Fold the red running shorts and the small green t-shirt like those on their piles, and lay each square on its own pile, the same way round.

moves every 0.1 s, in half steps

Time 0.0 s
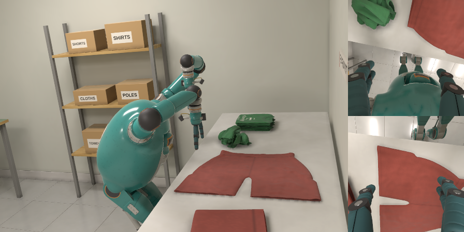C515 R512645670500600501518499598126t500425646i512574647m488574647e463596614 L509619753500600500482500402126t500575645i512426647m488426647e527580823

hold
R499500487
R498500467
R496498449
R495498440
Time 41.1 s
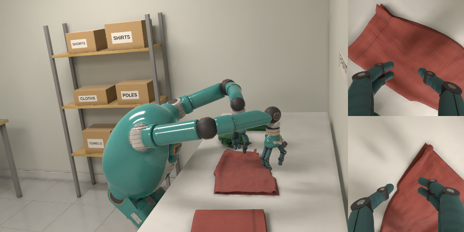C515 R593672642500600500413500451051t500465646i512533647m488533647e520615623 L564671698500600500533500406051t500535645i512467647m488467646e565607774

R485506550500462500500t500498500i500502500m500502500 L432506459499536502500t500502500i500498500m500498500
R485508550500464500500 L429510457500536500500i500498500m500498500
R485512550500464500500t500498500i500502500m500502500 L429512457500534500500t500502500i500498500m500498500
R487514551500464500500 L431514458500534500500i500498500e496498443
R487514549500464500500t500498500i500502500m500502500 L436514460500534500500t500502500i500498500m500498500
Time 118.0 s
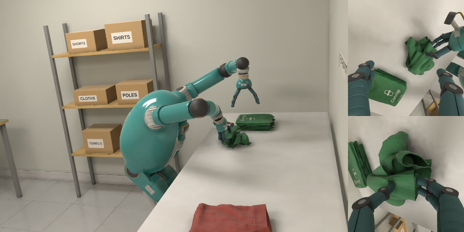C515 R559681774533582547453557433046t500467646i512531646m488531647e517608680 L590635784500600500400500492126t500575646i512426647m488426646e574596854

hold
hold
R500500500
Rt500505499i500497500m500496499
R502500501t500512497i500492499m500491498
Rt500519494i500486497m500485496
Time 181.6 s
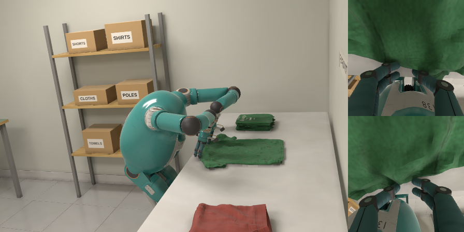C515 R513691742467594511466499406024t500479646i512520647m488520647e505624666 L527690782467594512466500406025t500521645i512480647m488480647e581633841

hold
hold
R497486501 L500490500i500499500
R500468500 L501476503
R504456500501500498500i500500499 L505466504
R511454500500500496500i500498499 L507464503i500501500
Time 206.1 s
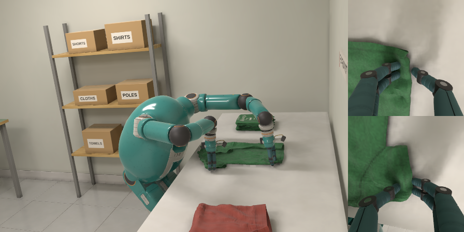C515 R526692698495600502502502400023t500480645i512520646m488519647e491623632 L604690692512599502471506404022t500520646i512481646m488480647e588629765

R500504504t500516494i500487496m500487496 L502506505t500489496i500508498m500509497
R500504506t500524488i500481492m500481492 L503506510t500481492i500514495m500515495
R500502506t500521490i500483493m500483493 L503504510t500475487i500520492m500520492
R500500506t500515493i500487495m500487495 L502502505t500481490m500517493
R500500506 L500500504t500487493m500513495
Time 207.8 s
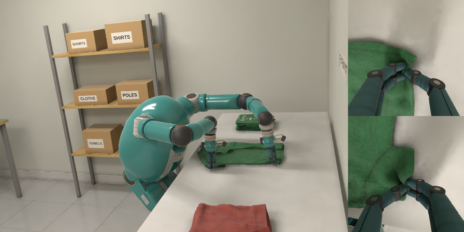C515 R526692700495600502502502400000t500494641i512508644m488508644e493624633 L604691694512599503471506404000t500505642i512492645m488493645e588629767

R500494500500502500500 L500500500t500481489i500517492m500517492
R501484503500504500500 L500494500498500499500
R502474505500504500500 L501488503i500518491
R503468508498506499500 L501484503497502501500t500486492i500514494m500513494
R502464511500506500500 L502482505497502503500t500491496i500510496m500509497
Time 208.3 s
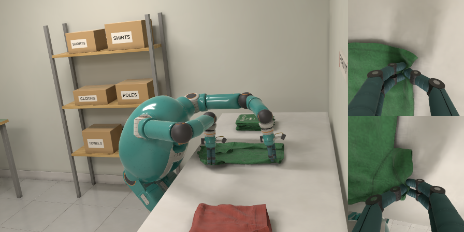C515 R526686701495600502498502400000t500494641i512508644m488508644e493621634 L604688695511599501470505405000t500504642i512492645m488493645e589628768

R505462515500508500500 L502482505495500502500t500494498i500507498m500506498
R506462517499508502500 L502482507i500507497
R507464522499508502500 L503480508496500500500i500508497m500507497
R508464524500510500500 L505480510495500502500t500493497
R509466527500510500500 L505484510495502502500
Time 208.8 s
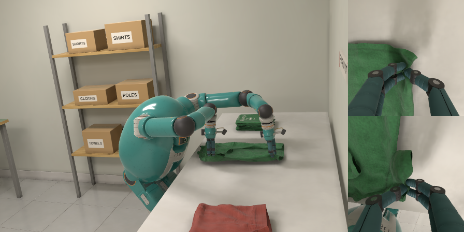C515 R528676706495600502489501401000t500494641i512508644m488508644e497615638 L605683697510599497470500404000t500505643i512492646m488493646e590626772

R511466532500512500500 L506486513495502502500
R514466542498512499500e527466534 L506486517495500502500
R515466551498514499500e533466543 L507484522492500503500
R518468559499514497500 L507486526492500503500
R521474562501514498500 L510490530492500503500
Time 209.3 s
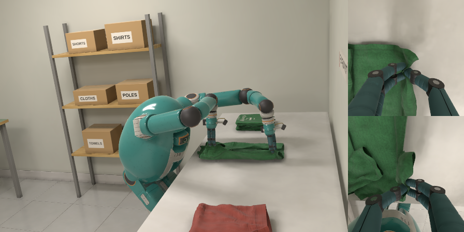C515 R532667719496600501477501403000t500494641i512508644m488508644e505608648 L607679702508599491470493405000t500505643i512492646m488493646e592625781

R520482564500514500500 L510492530492502503500
R518490563498516499500 L509496527492502503500
R518500563499516497500 L509500527490500505500m500508497
R519508561500514496500 L509504527490500505500
R518514559500514496500 L509506527492502505500
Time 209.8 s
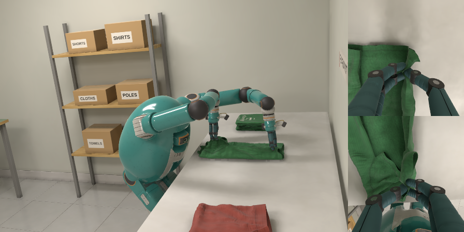C515 R538667736498600500464500407000t500495641i512508644m488508644e515605663 L610679709504598482469484406000t500505643i512492646m488493646e594625792

R517516556499514497500 L508508524492502505500
R515520551501514498500 L506510524492500505500
R513522544501514498500 L507510522492500503500t500492496
R511520537499512497500 L506510517492502503500
R509520531498510499500 L504510517494502504500
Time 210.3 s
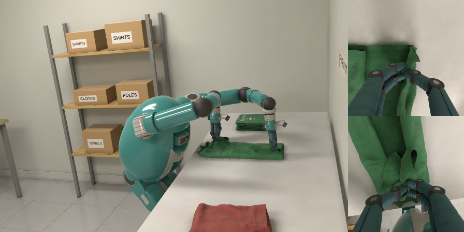C515 R541672748500600499453499412000t500495641i512508644m488508644e521607676 L611681715500597475469476408000t500505643i512492646m488493646e594627802

R508522529498508499500 L503510514494500504500
R508524524498508499500 L504510512494500504500
R507524522498508499500 L503510510
R505524519500506500500e507504526 L503510510497500503500
R505524515500506500500 L501512509497500503500
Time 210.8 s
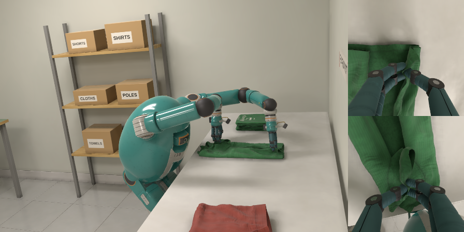C515 R543679754499600498447498415000t500495641i512508644m488508644e524609684 L612684718497596471470471409000t500505643i512492646m488493646e594629807

R504522512498506499500 L502510507497500503500
R503520510497506501500 L502508505497500501500
R502516507 L502508505497500501500
hold
hold
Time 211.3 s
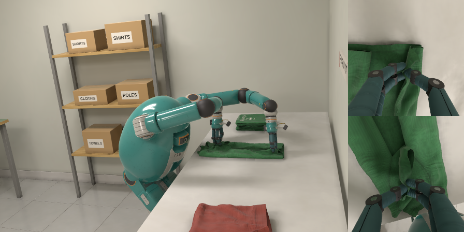C515 R544682756499600497444497417000t500495641i512508644m488508644e525611687 L612686719495595469470469410000t500505643i512492646m488493646e593630809

hold
hold
R499494491
R496488483 L500500500503500499500
R495488479 L500502500505500498500
R495490479 L499502497507500498500
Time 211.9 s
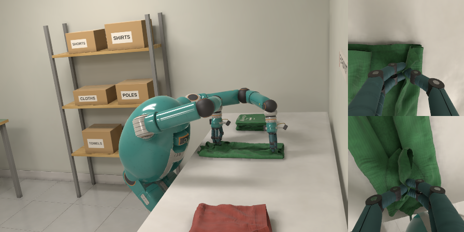C515 R543680753499600497444497417000t500495641i512508644m488508644e524609684 L612686719496596471470471409000t500505643i512492646m488493646e593630808

R494492483 L500504500508500497500
R497496486 L500504500508500497500
R498502493
R501510498 L500502500
R501516503
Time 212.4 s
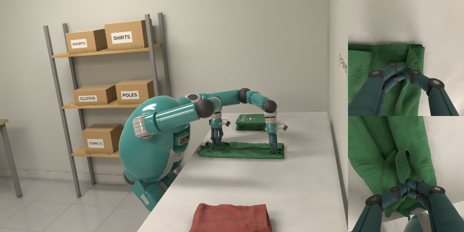C515 R542681750499600497444497417000t500495641i512508644m488508644e523609681 L612687719498597475469476408000t500505643i512492646m488493646e594630806

R502520505 L499504502
R502522505 L500502500
R500522504t500517491m500484493
Rt500510495i500491496m500491496 L500500500t500498499i500503498m500502498
R501504503t500495501i500504500m500503500 Lt500509501i500494500m500493500
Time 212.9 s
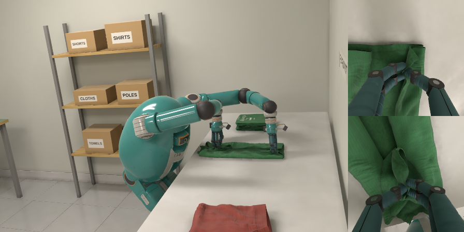C515 R543685751499600497444497417000t500494642i512508644m488508645e524612682 L612687719498597475469476408000t500505643i512492646m488493646e594630806

Rt500485504i500512502m500512502 Lt500516502i500488500m500487500
R500500500t500482504i500514502m500514502 Lt500518502i500487501m500486501
Lt500511501i500491501m500490501
Rt500494501i500505501m500505501
Rt500499500 Lm500499500
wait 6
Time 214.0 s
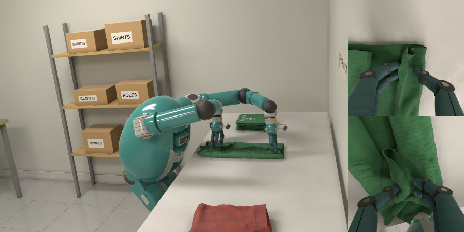C515 R543685751499600497444497417027t500478645i512521647m488521647e524612683 L612687719498597475469476408026t500522645i512479647m488479646e594630806

R502500505503500499500 L503502503510498497500
R505500508505500498500 L503502508518498492500e502482473
R506502511507500498500 L503500508523498492500
R506502511507500498500 L505500510523498492500
R506502511507500498500 L504504512523498492500
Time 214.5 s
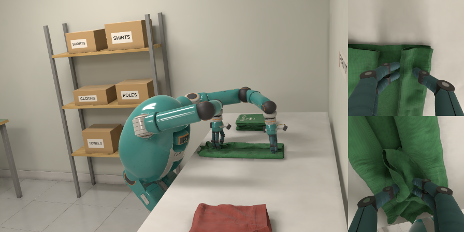C515 R544686754500600501444501417027t500478645i512521647m488521647e524613682 L613688722504599490470491405026t500522645i512479647m488479646e594627800

R508500512505500498500 L504500512523498492500
R508500512505500498500 L504500512517498494500
R509500514 L506500513512500496500
R509500516 L507500516508500497500
R509500521 L506500517
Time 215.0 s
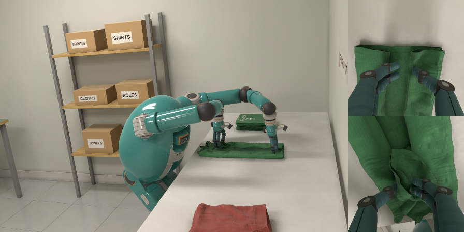C515 R546686757501600505444505417027t500478645i512521647m488521647e525614684 L615688725509600504471506405026t500522645i512479647m488479646e594626796

R510498519 L507498520
R507498516 L507498520
R507498509 L504498517
R505494504 L504494517
R503486499 L502484516
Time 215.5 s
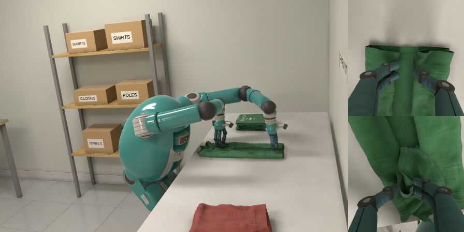C515 R548685761501600505444505417027t500478645i512521647m488521647e526614688 L616687730509599504471507405026t500522645i512479647m488479646e594625800

R501478496 L502476516
R501470496 L503466514
R500462494 L503460514
R500454489 L503452514
R498454489 L503452514
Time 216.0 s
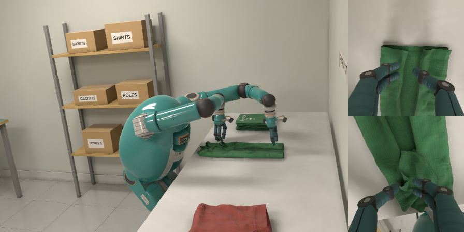C515 R549676759502600505444505417027t500478645i512521647m488521647e524609686 L617677734509599504471507405026t500522645i512479647m488479646e593621804

R498472493 L501470509
R499490497
R500500500 L500500500
hold
hold
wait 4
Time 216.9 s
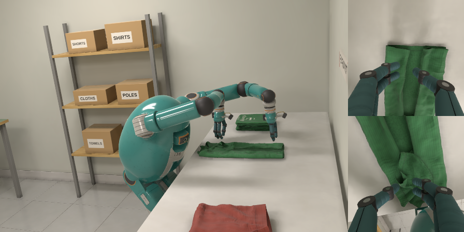C515 R548672758502600505444505417027t500478645i512521647m488521647e524608685 L617674736509599504471507405026t500522645i512479647m488479646e593619805

R512498485500508500500 L500500496500496500500
R524496466500514500500 L500498489497490501500
R533494453500520500500 L501498487497486501500
R535492449499522502500 L499498487498484499500
R538492446499524502500 L499498485498484499500
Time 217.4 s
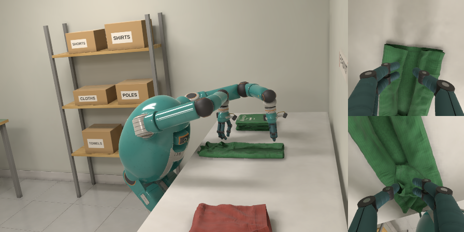C515 R555671749502600504434504425027t500478645i512521647m488521647e522608679 L617673733509600504480505402026t500522645i512479647m488479646e593619803

R540492442497526501500t500499500i500501500m500501500 L499496485498482499500m500499500
R542492437497528501500 L498496482497480501500
R543492433497530501500 L499496480496480500500
R544492431497532501500 L499496480496478500500
R544492431497532501500 L499496480496476499500
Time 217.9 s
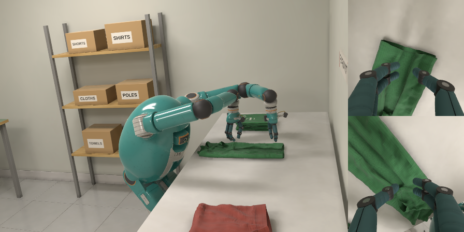C515 R566669732501600502416502446028t500477645i512522647m488522647e520607672 L617672728508600502498502400026t500522645i512479647m488478646e593620799

R544494431500534500500 L498496478496476499500
R543494429500536500500 L498496478496476500500t500501500i500499500
R541496428497536501500 L498496478496474500500
R538496429497536501500t500499500i500501500m500501500 L500496478496474500500
R535498432498536499500 L498496478498476499500
